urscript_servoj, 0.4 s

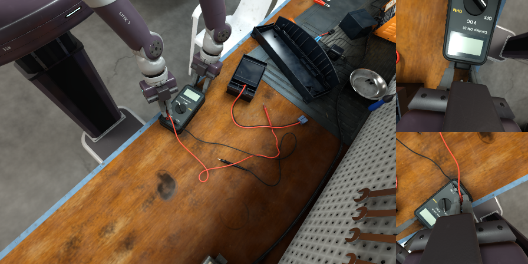R joints -50 48 45 61 -46 26 111, 403 112 85, 32 -12 -94, -33 -94 1, 8. L joints 28 44 71 44 36 33 -143, 395 290 23, 5 -34 -94, -99 -15 0, 36. Torso joints 938. Camera 672 -90 693, -22 33 -92, 74 66 6
servoj([-0.8747, 0.8358, 0.7903, 1.0679, -0.8068, 0.4545, 1.9408]) # right
rq_move(233) # right
servoj([0.4973, 0.7750, 1.2373, 0.7731, 0.6366, 0.5737, -2.4935]) # left
rq_move(158) # left
set_torso([0.938])

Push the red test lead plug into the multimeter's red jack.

servoj([-0.8766, 0.8681, 0.7826, 1.0435, -0.8057, 0.4545, 1.9404]) # right
rq_move(254) # right
servoj([0.4974, 0.7778, 1.2350, 0.7724, 0.6353, 0.5755, -2.4907]) # left
rq_move(254) # left
